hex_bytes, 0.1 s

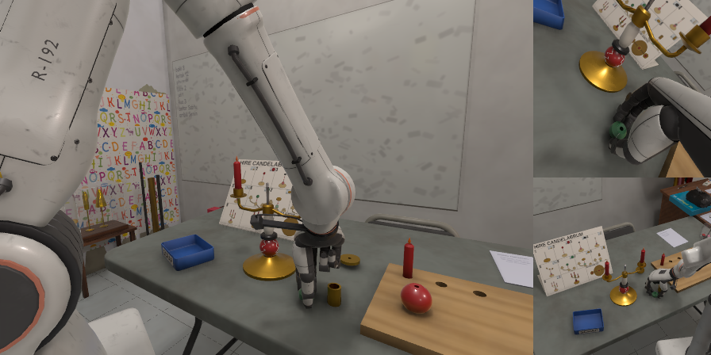R 82 357 561, 0 100 0, 11 0 99, 29, tips 22 40 177, 34 92 178, 9 88 178, -14 61 80, -31 59 72. Base. Camera 378, 0 16 99, 100 3 0

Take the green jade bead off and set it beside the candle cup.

8017FC7E7803801811C247FF7EF80080281C80180081B802800800800800800800800800800
